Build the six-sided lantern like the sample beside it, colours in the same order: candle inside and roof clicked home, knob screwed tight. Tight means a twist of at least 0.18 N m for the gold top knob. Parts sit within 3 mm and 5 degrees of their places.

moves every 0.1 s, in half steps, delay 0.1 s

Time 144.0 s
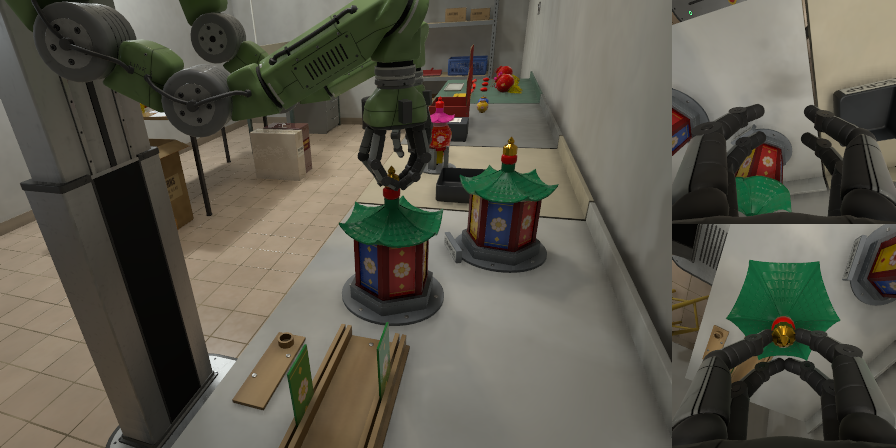C525 R521558414500600500600500501020t518482646i518518646m482506642r482494642e447521414 L543570500506600496555500583044t518530647i518470646m482470647r482530647e466532506

R481502504500612500500
R483502508500612500500
R486502510500606500500
R490502508499566502500
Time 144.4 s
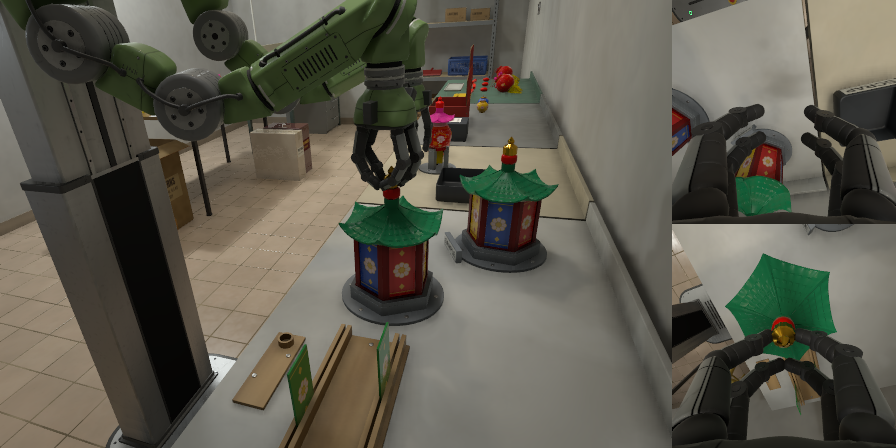C525 R518558416501600500562500421020t518482646i518518646m482506642r482494642e445524414 L543570501506600496555500583044t518530647i518470646m482470647r482530647e466532506

R494502501499524502500i499484494m500495498r500505498
hold
hold
R498498499500500500500
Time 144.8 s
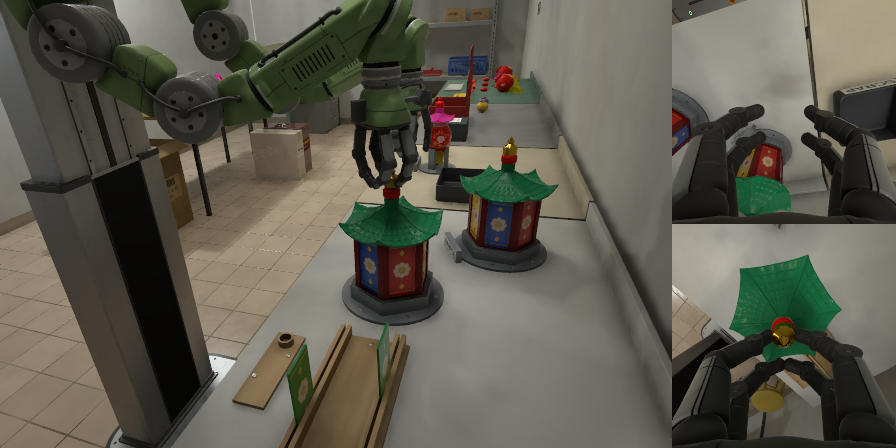C525 R517558416500600500553500415020t518482646i518518646m482507642r482494642e445524415 L543570501506600496555500583044t518530647i518470646m482470647r482530647e466532506

hold
hold
hold
hold
